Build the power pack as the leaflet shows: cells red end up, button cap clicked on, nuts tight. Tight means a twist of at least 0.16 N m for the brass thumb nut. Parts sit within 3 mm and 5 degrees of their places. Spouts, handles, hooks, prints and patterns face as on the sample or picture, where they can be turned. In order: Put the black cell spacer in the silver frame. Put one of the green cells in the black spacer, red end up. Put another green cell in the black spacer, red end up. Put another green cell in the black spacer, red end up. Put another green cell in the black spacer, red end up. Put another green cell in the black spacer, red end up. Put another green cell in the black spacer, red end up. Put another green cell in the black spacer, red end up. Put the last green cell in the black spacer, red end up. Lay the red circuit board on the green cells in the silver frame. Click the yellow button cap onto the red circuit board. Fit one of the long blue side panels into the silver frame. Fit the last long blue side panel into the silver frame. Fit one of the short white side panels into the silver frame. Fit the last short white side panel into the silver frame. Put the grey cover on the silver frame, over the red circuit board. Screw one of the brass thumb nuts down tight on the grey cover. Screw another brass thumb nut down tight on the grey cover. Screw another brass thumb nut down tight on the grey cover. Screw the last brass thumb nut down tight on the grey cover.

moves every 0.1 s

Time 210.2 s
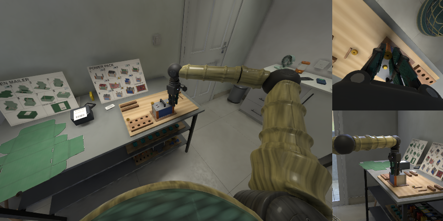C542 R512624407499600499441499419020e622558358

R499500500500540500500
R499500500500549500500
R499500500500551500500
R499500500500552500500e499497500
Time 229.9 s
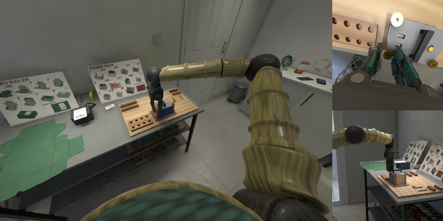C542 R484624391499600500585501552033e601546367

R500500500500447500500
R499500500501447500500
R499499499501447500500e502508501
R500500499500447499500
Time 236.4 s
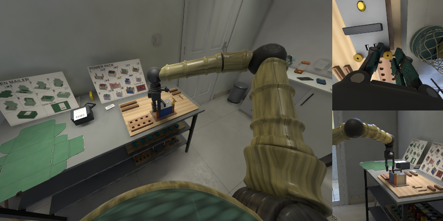C542 R484624391499600500511500401033e598537365

R499500500500476500500
R500500499500457500500e503511502
R500500499500449500500
R500501500500447500500
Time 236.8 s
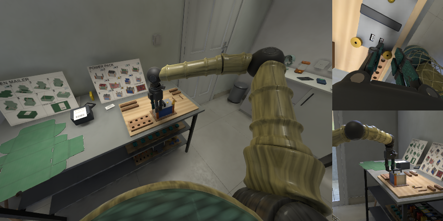C542 R484624391499600500567500426033e599540366

R500500500501447500500e502510502
R500500500501447499500
R500500500500447499500
R499499500500447500500e502509502
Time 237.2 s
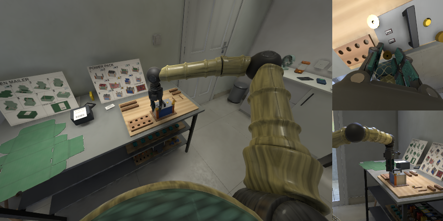C542 R484624391499600500600501496033e600543366

R499500499500448500500
R500500499500447500500
R499500500500447500500e503508501
R499500500501447500500
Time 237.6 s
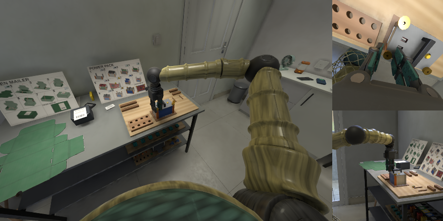C542 R484624391499600500574501567033e601547367

R500500500501447500500e502509501
R500499500500447499500
R500500499500448499500
R499500499500447500500e502508501
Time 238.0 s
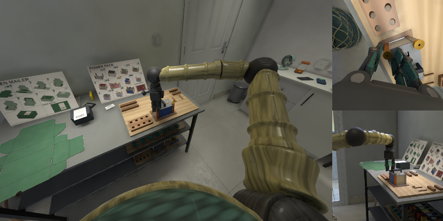C542 R484624391499600500504500600033e601550368

R500500500500447500500
R501500500500447500500
R500499500500447500500e501507501
R499500499501447500500
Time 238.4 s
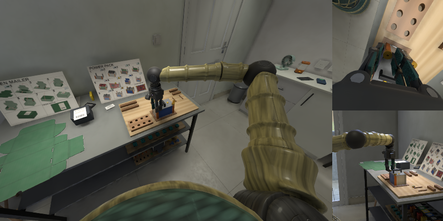C542 R484623391499600500432499573033e602553368

R499501500501448500500
R500500500500447499500e501506501
R500499500500447499500
R499500500500447500500
